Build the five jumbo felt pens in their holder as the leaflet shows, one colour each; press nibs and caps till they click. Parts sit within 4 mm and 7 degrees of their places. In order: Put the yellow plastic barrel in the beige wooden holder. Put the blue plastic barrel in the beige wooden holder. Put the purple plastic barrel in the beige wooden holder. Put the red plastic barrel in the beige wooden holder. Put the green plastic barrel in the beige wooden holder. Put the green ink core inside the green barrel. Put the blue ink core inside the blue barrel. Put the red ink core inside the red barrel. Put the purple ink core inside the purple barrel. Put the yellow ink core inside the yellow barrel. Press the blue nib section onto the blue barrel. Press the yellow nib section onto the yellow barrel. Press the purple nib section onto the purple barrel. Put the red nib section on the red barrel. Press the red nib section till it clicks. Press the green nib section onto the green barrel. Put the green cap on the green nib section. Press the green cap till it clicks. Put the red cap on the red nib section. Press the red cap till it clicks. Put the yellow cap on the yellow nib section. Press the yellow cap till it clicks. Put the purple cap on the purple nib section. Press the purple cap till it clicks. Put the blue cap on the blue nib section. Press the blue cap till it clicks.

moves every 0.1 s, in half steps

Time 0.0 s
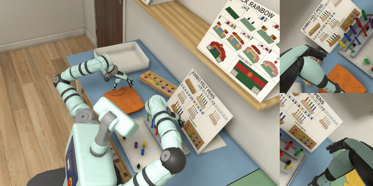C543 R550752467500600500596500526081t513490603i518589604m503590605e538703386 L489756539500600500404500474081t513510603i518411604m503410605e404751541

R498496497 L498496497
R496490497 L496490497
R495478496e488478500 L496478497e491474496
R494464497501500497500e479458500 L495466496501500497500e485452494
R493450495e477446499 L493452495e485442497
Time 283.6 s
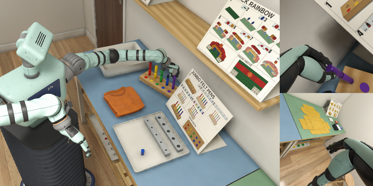C543 R453718407500600500581500442081t513490603i518589604m503590605e364670392 L570783602511599498404509473015t513473605i518443607m503448606e469748603

Lt500502500i500497500m500497500
Lt500505500i500495499m500495500
Lt500506499i500497498m500495499
Li499500498
Li499502499
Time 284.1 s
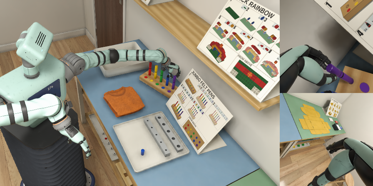C543 R453718407500600500581500442081t513490603i518589604m503590605e364670392 L570783602511599498404509473025t513478604i518440606m503442606e469748603

Lt500501500
Li500502500
L497494499
L497490499501500502500m500501500
L500486500501500506500
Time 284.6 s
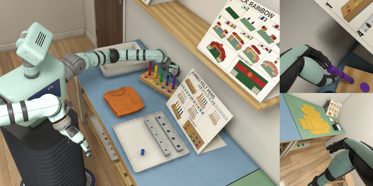C543 R453718407500600500581500442081t513490603i518589604m503590605e364670392 L570782602510599498404509473025t512479604i518442605m503442606e469747603

L503484498501500511500
L504480500504498511500
L503480501503498510500
L500484500502500508500
L497490499
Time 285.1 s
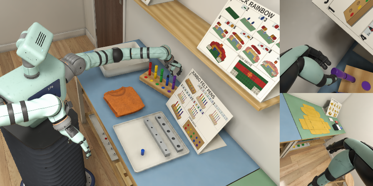C543 R453718407500600500581500442081t513490603i518589604m503590605e364670392 L571778602500600500404500473024t512479604i518442605m503443605e475743599

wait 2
L497496499
Lt500498500i500503500m500503500
Lt500495500i500505500m500506500
L497496499i500505500
Lt500496500i500505500m500506500
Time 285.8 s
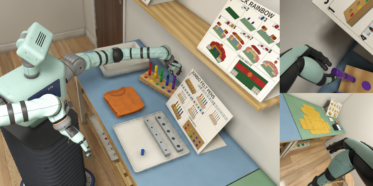C543 R453718407500600500581500442081t513490603i518589604m503590605e364670392 L571778602500600500404500473016t513476604i518446605m503447606e475743599

Lt500496500i500505500
Lt500496500i500504500
Lt500496500
Lt500495499i500504499m500503499
L497496499t500499500i500501500m500501500
